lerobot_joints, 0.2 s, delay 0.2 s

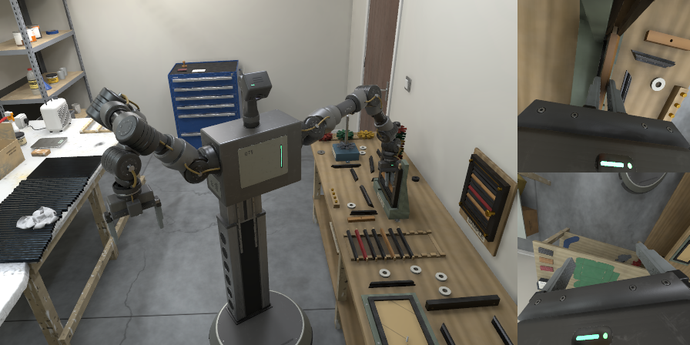R joints -5 140 7 97 -80 49 107, 378 -538 1357, 0 0 -100, 0 100 0, 110. L joints 38 107 -114 83 -6 28 -128, 96 755 913, 19 -10 -98, -50 -87 -1, 13. Torso joints 845. Base. Camera 1284 -655 2001, -76 42 -49, 50 86 -5
{"right_j1.pos": -5.4, "right_j2.pos": 140.0, "right_j3.pos": 6.7, "right_j4.pos": 96.9, "right_j5.pos": -80.4, "right_j6.pos": 49.1, "right_j7.pos": 106.9, "right_grip.pos": 100, "left_j1.pos": 38.0, "left_j2.pos": 106.6, "left_j3.pos": -113.9, "left_j4.pos": 82.5, "left_j5.pos": -5.6, "left_j6.pos": 27.9, "left_j7.pos": -128.3, "left_grip.pos": 12, "t1.pos": 845.0, "forward.pos": 0.0, "left.pos": 0.0, "turn_left.pos": 0.0}

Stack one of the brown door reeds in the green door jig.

{"right_j1.pos": -5.3, "right_j2.pos": 140.0, "right_j3.pos": 6.7, "right_j4.pos": 96.8, "right_j5.pos": -80.4, "right_j6.pos": 49.1, "right_j7.pos": 106.8, "right_grip.pos": 100, "left_j1.pos": 38.2, "left_j2.pos": 106.2, "left_j3.pos": -114.4, "left_j4.pos": 82.1, "left_j5.pos": -5.3, "left_j6.pos": 28.4, "left_j7.pos": -128.1, "left_grip.pos": 23, "t1.pos": 844.8, "forward.pos": 0.0, "left.pos": 0.0, "turn_left.pos": 0.0}
